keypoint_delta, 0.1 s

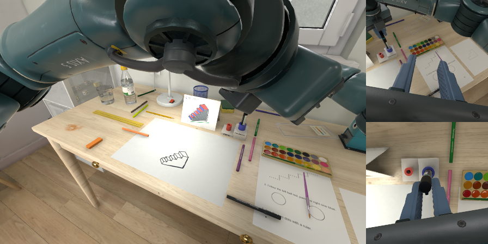R 249 283 527, 4 98 21, 97 1 -25, 16. L 148 96 207, 70 51 50, 46 22 -86, 34. Base. Camera 440, 0 57 82, 100 0 0

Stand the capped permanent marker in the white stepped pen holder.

R500500500484500504516500496 L500500500 B500500500
